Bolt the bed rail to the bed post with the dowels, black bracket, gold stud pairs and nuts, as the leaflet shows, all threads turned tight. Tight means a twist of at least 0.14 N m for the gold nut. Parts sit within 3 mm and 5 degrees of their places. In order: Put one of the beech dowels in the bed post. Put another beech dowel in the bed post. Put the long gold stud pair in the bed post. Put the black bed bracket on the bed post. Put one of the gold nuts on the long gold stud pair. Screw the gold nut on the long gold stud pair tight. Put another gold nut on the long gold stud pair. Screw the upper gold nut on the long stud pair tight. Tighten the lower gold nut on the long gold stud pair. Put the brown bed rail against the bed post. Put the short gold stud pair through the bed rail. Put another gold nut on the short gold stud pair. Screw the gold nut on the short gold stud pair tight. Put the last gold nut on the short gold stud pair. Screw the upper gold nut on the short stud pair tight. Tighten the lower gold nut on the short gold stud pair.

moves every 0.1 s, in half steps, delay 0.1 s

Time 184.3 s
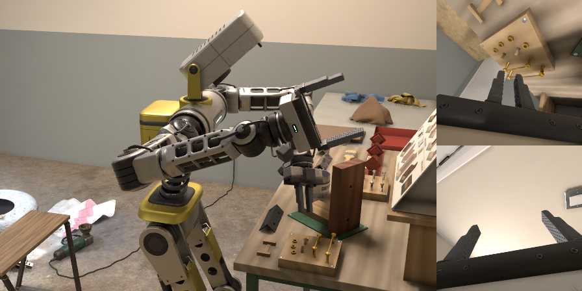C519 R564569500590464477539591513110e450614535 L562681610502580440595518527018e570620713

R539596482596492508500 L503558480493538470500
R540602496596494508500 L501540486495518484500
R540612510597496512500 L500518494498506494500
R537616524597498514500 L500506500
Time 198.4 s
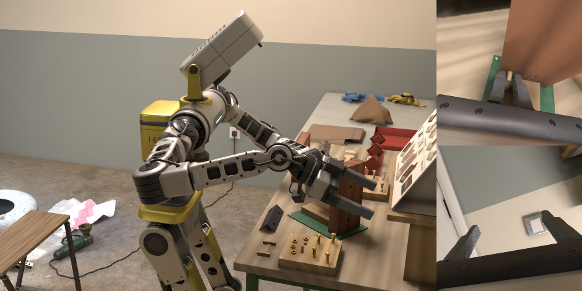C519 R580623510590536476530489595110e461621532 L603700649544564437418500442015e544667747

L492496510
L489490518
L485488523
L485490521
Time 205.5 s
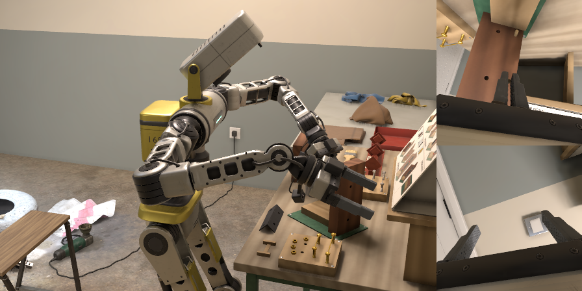C519 R580623510590536476530489595110e461621532 L599670655544564437582500557006e556621758

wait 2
L502502496502500500500
L504502492e507492488
L506502490
L506500490
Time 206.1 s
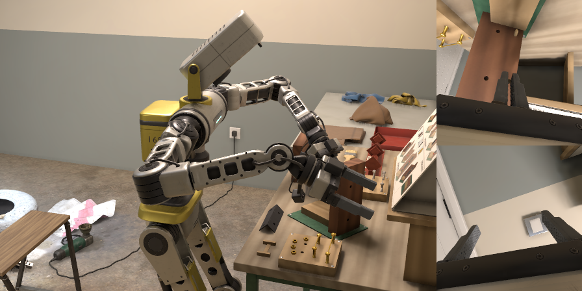C519 R580623510590536476530489595110e461621532 L599671654544564438582500558006e557620757

L506500492
L500500500
hold
hold
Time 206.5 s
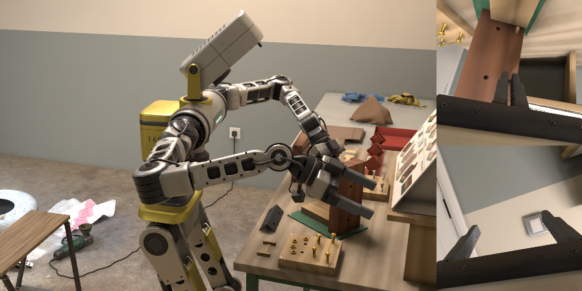C519 R580623510590537476530489595110e461621532 L600670653544564437582500557006e558620756

hold
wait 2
L500500502
L498502504
L498502506
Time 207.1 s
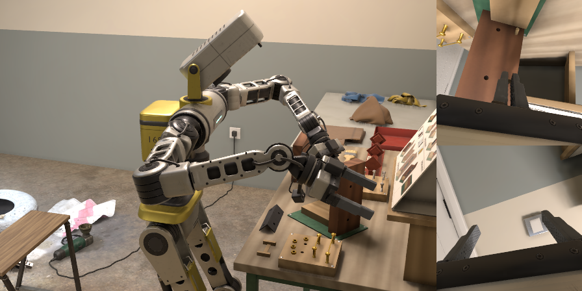C519 R580623510590536476530489595110e461621532 L600670653544564438582500558006e557620756

L500500506
hold
L500500500
hold
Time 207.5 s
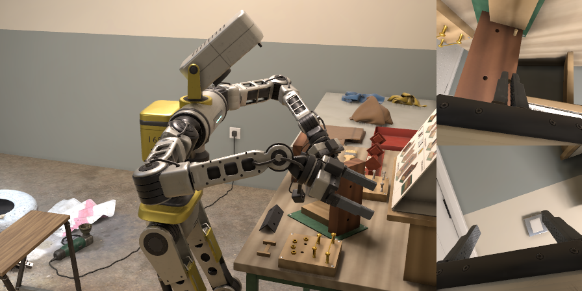C519 R580623510590536476530489595110e461621532 L599671654544564437582500558006e557620757

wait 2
L502500496498500498500
L504500492
L504500492
L500500500
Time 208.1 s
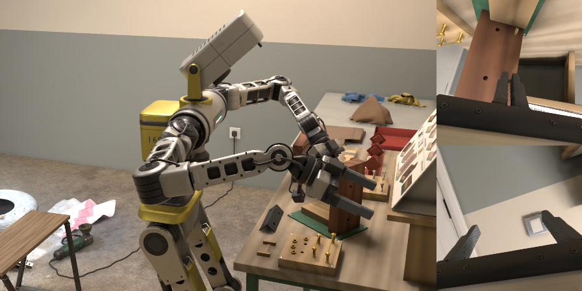C519 R580623510590536476530489595110e461621532 L600671654545564437582500558006e557621757

hold
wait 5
L498498502
L496498502
L496498502502502502500
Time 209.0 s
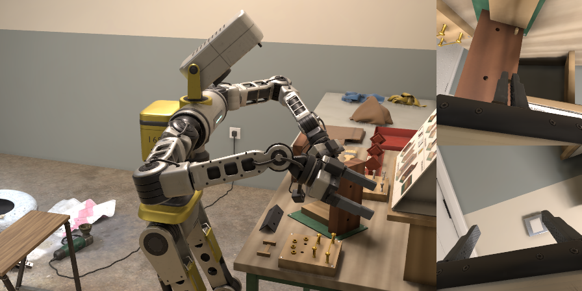C519 R580623510590536476530489595110e461621532 L600671654545563437582500558006e557621757

L496500502
hold
L498500500
hold
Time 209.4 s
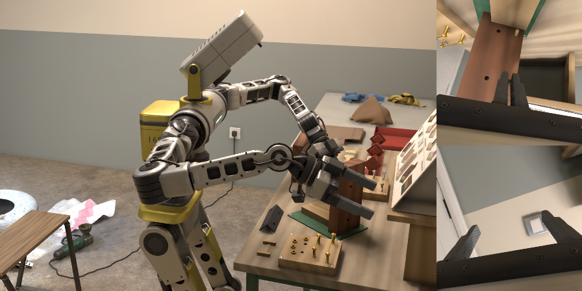C519 R580623510590536476530489595110e461621532 L599670654544564437582500557006e557620757

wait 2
L502500498
L504500494
L506500492500498500500
L506502492
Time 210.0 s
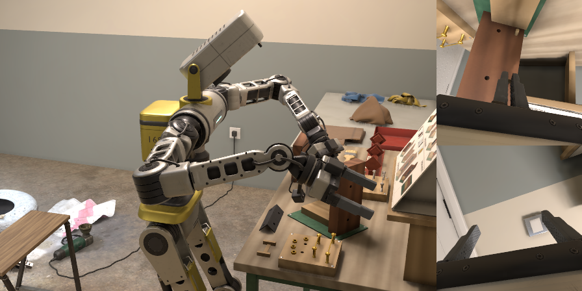C519 R580623510590536476530489595110e461621532 L599670654544564437582500557006e557620757

L500500500500500500500
hold
hold
hold
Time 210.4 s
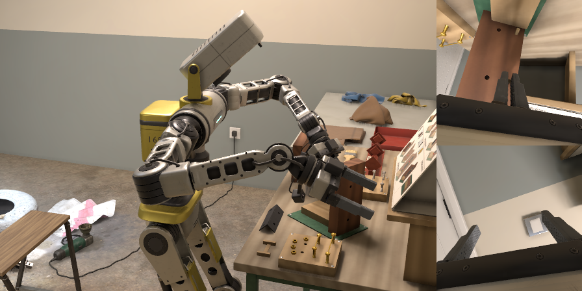C519 R580623510590537476530489595110e461621532 L599670653544565437582500557006e557620756

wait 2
L500502502498498500500
L498502504
L498500506
L500500504500500498500
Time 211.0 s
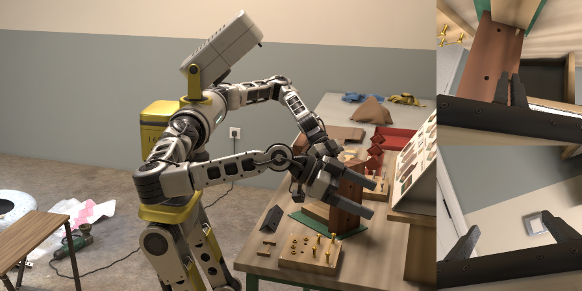C519 R580623510590536476530489595110e461621532 L599671654544564437581500558006e557620757

hold
L500500500
hold
hold
L502500500
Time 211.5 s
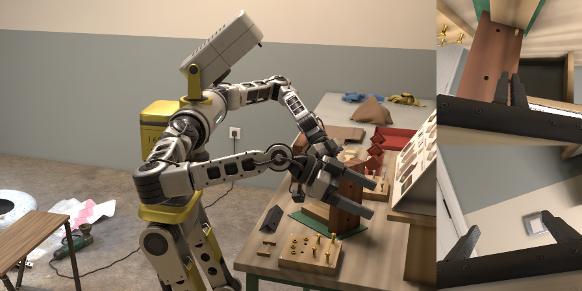C519 R580623510590536476530489595110e461621532 L599670654545564437581500558006e557621757

L504498496
L504498494
L506498492500502500500
L506498492
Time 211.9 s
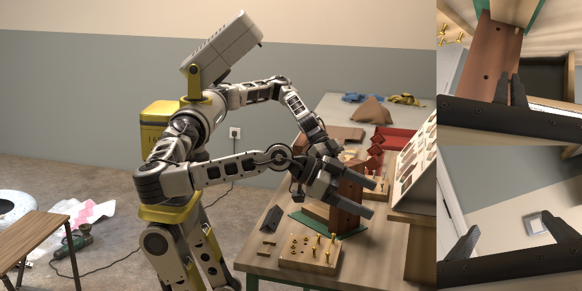C519 R580623510590536476530489595110e461621532 L600670653545564437582500558006e557620757

L508498492500500500500
L508498492
L508498490
L508498490
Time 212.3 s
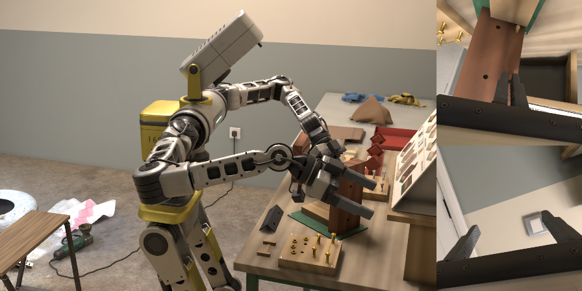C519 R580623510590536476530489595110e461621532 L601670652544564437582500557006e558620755

L506498492
L506498492
L506500492
L500500500500500500500
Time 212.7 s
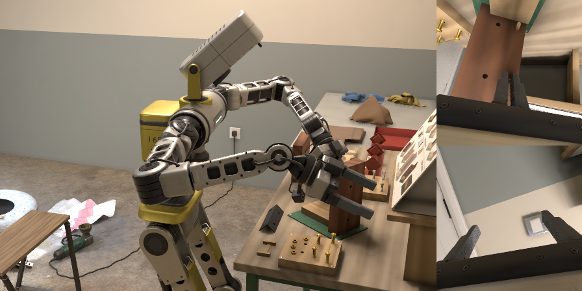C519 R580623510590536476530489595110e461621532 L602670650544564437582500558006e559620753

hold
hold
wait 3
L498500502500500500510
L498498502498500500509
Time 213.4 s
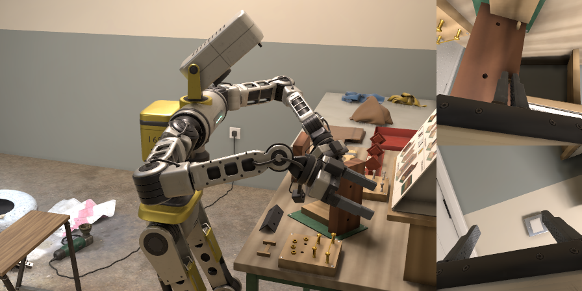C519 R580623510590537476530489595110e461621532 L602670650544564437582500557006e560620753

hold
L496496506500500500500
L489492514
L485490523
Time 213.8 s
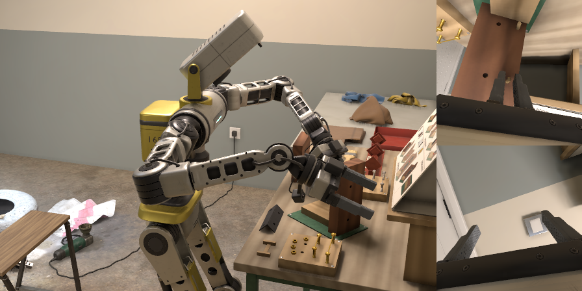C519 R580623510590536476530489595110e461621532 L601670651544564437582500557015e559620754

L485490525
L491492516
hold
hold
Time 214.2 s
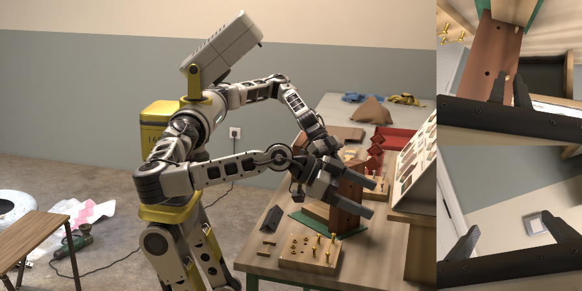C519 R580623510590536476530489595110e461621532 L599668655544564437582500558015e556619758

L500500500500500500485
L500502498
L500506496
L502508496
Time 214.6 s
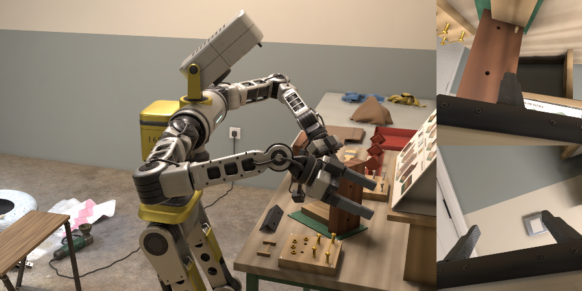C519 R580623510590536476530489595110e461621532 L599668655544564437582500558000e556619758

L504508496
L504510496
L502510494
hold
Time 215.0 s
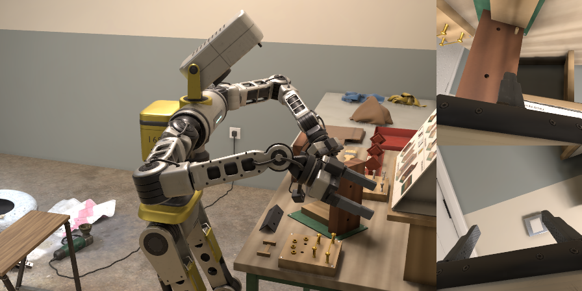C519 R580623510590536476530489595110e461621532 L599670654544564437582500558000e557620757

L500502498
hold
hold
L502500500
L502500496
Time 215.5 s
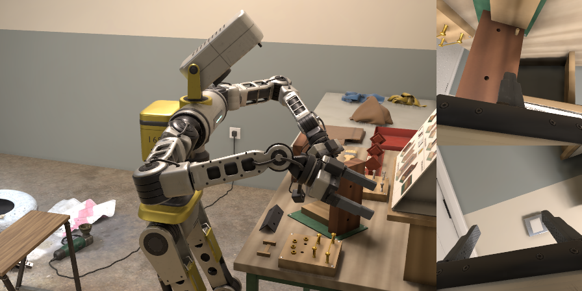C519 R580623510590536476530489595110e461621532 L599671654544564437582500558000e557621757

L504500494
L506500494
L506500494
L506500492
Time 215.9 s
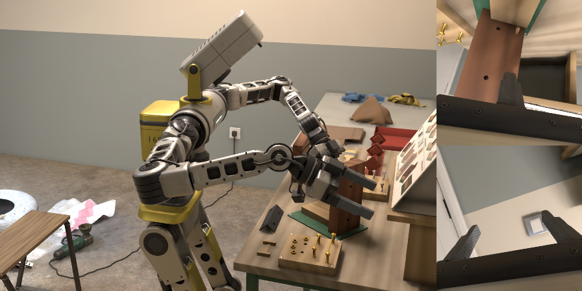C519 R580623510590536476530489595110e461621532 L600671652544564437582500558000e558621756

hold
hold
hold
L498494502
L494490508
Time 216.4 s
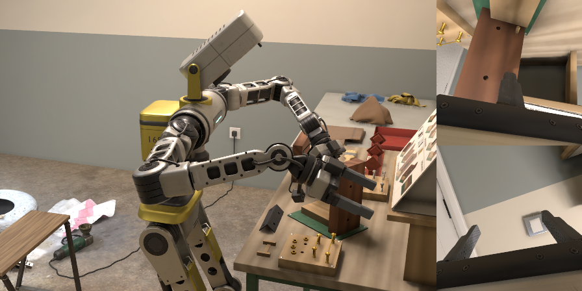C519 R580623510590536476530489595110e461621532 L600671652544564437582500558000e558621755

L493488512
L493490512
L494494508
hold
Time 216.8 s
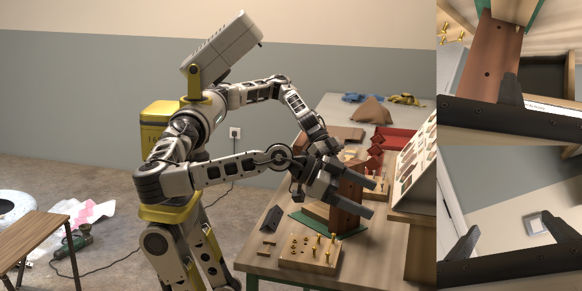C519 R580623510590536476530489595110e461621532 L599669654544564437582500558000e557619757

hold
hold
R497516522500500500460 L497494528500494508524
R494534546502500500460 L493490560501484516500
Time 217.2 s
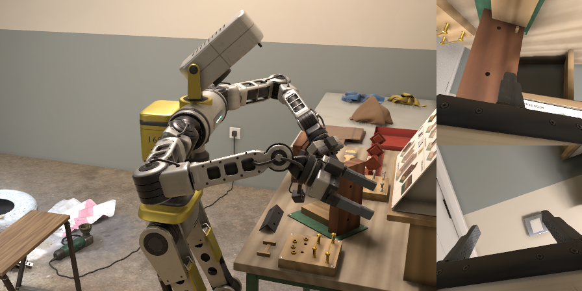C519 R580623511590536476530489595110e461621532 L599668655544564437582501558000e556619758

R491550576502502500460 L486484599503470528500
R490562597504504500460 L481480625506456540500
R488572607508504500460 L480478637508444546500
R484572607510506500484 L478480639510438546500
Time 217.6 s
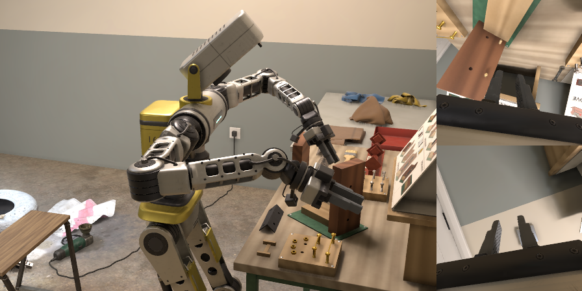C519 R578635528589537475532487594018e458620533 L595664678543575450562516577024e546616769

R486570605514510499500 L478478637512432544500
R488570605520512497500 L478478639514430539500
R490572604528518497500 L478476641513432533500
R492574604536524497500 L478476635513438527500
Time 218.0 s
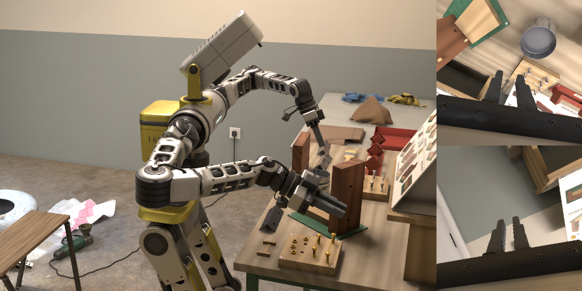C519 R575650551588539473539475589014e461624532 L590660707536590476512521597024e532616779

R494574604544530494500 L481480611511452518500
R494576600550538492500e599594526 L485486581508470512500
R490576596556546490500 L494492542504484506500
R488574595560550488500 L499498514
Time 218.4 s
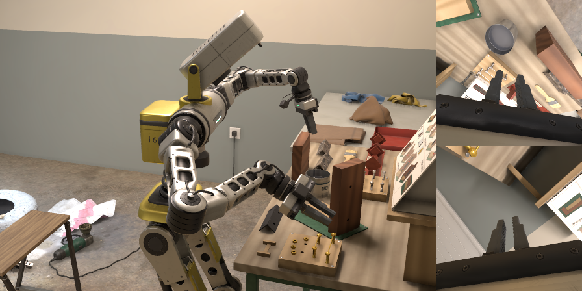C519 R573666573582546466556447564014e479641535 L586656728529595492480514597024e522618784

R486574585562556487500
R489570573561558485500
R500570558555556484500
R510568540545550484500e504590590
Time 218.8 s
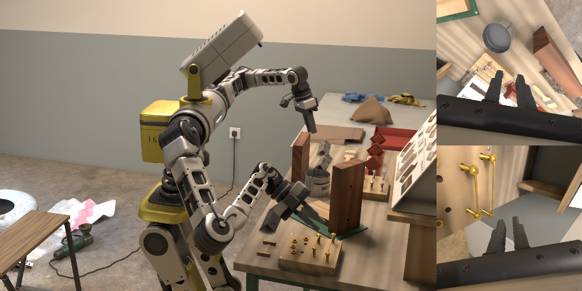C519 R570682590571556458564424508014e495664550 L586656729529595493479514597024e521618784

R515552517530534489500e485572573
R516534501514516493500e480542545
R512514498504504498500e489516518
hold
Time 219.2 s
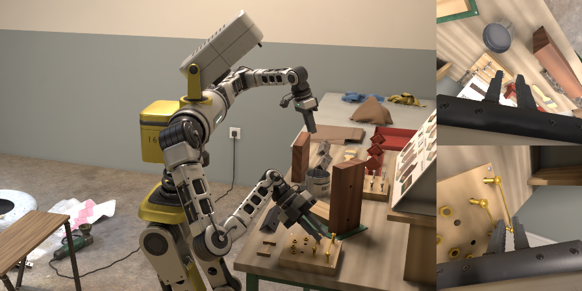C519 R573691593566559453557421480014e493679565 L586656728529595493479514597024e522618784

R500500500
R500500498500500500500
R500502498
R506506498
R512510494502498500500e492508508
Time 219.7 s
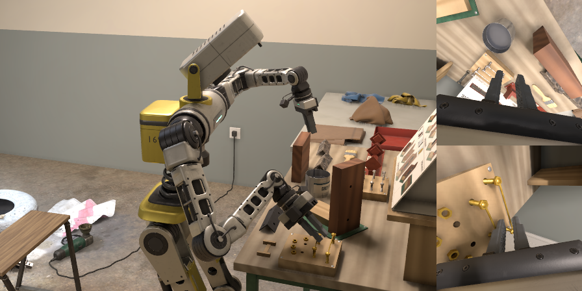C519 R574692593566560454558421480014e493680566 L586656728529595493479514597024e522618784

R518516489e489514512
R519520487e492510508
R516516491
R510508494
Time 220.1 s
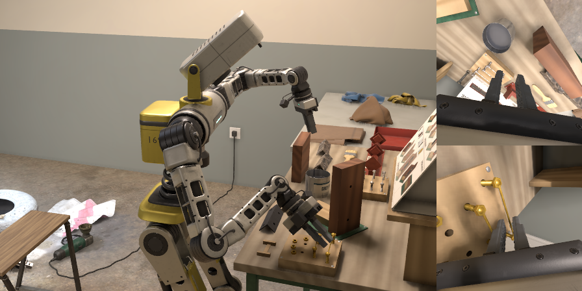C519 R577695591566560455558421479014e491682568 L586656728529595493479514597024e522618784

hold
R502500500
hold
R500500500500500500486
hold
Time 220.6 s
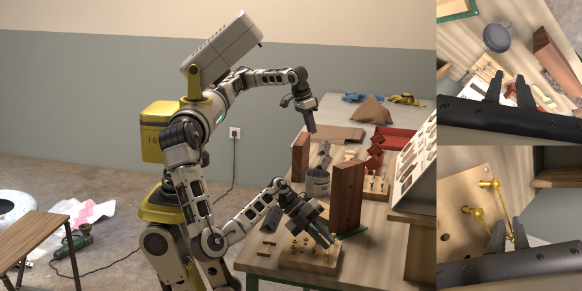C519 R578696591566560455558421479014e491682568 L586656728529595493479514597024e522618784

hold
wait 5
R502502502
hold
hold
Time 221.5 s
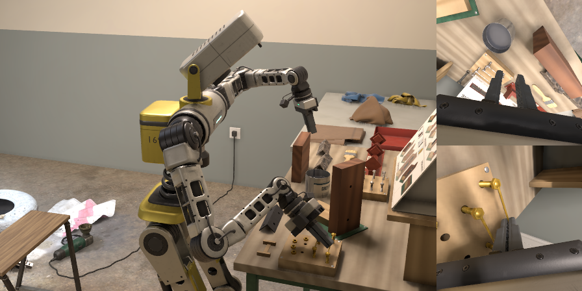C519 R578696591566560455558421479002e491682568 L586656728529595493479514597024e522618784

hold
R500488500
R502472502
R522452505504498500500
R545444512512494498500e544484508
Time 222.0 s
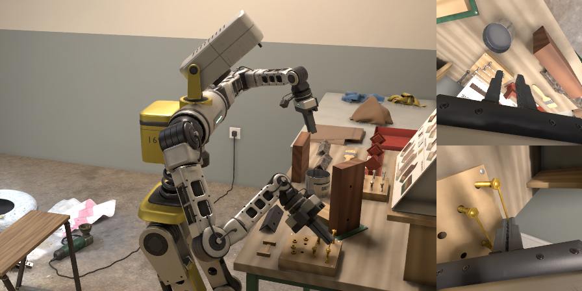C519 R579692591566560455558421479002e492681568 L586656728529595493479514597024e522618784

R579456527530484493500e546482508
R599478532546476492500e538486506
R598498536562468493500e520492501
R582508539574462493500e504494494
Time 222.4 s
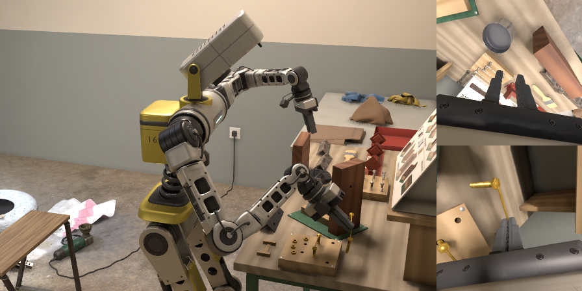C519 R596685597572566480559426467002e502678570 L586656729529595493479514597024e522618784

R562510539580460497500e500492488
R548508538580460501500
R538504536578460507500
R529502535575462511500
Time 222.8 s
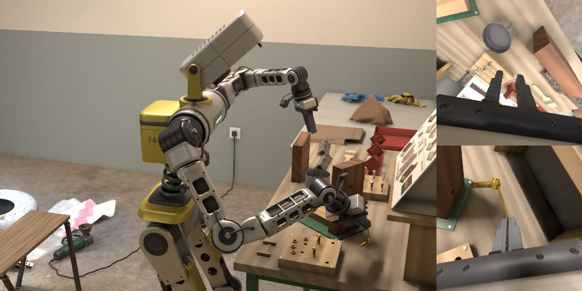C519 R609687605568561539572451450002e503677569 L586656728529595493479514597024e522618784

R521498533567464513500
R511498534561464513500
R504496538555464514500
R496494544549466516500
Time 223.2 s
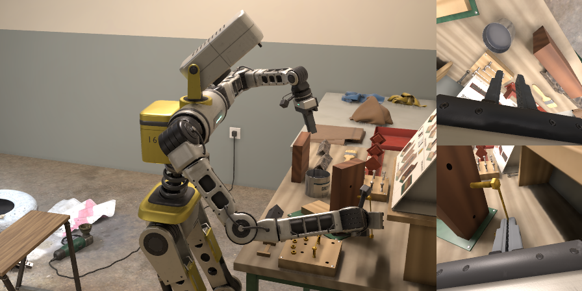C519 R612687613546538580589484457002e514673574 L586656728529595493479514597024e522618784

R488494547539472514500
R484498537522484507500
R485500525
R491502512500498502500 L500500500
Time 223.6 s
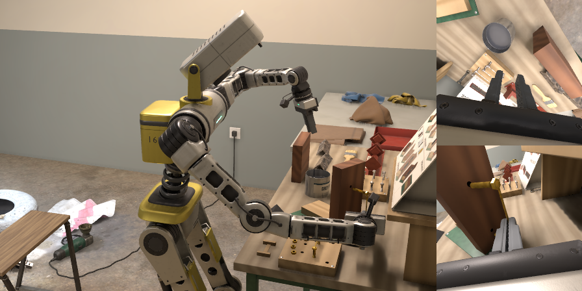C519 R610686621529520594596499471002e523668582 L586656729529595493479514597024e522618784

hold
hold
hold
R502498500500502500500
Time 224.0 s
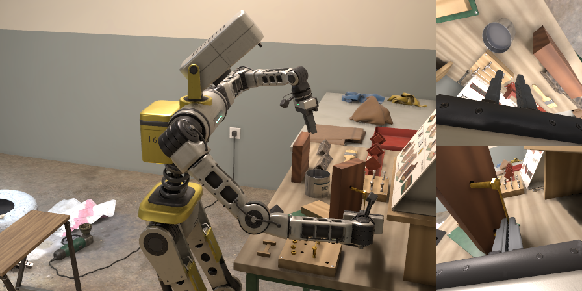C519 R609686622528521594596500471002e522669582 L586656729529595493479514597024e522618784

R502498502498508498500
R500498504498512496500
R496498506500510496500
R496498508500506498500
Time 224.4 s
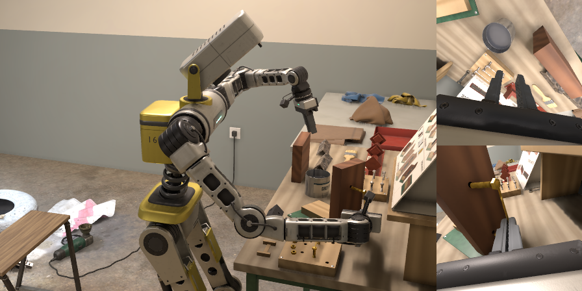C519 R609686623534521592594498466002e520671582 L586656729529595493479514597024e522618784

R494500510
R492500510
R494500508
R494502508502500502500
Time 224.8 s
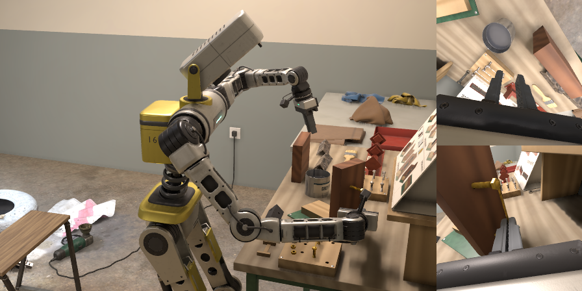C519 R608686625536521591593497464002e517674582 L586656729529595493479514597024e522618784

R492502510
R492500510504500502500
R494500510
R494502510502500502500
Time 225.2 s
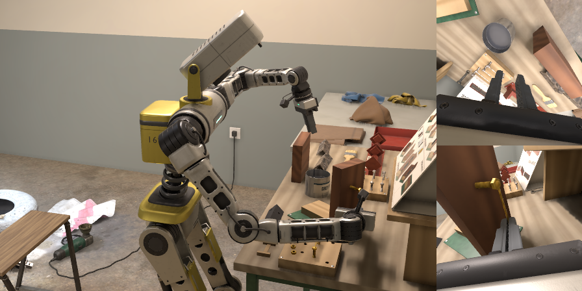C519 R607686627536520591593499464002e515676582 L586656729529595493479514597024e522618784

R492502508
R492500508
R494498508
R494500510
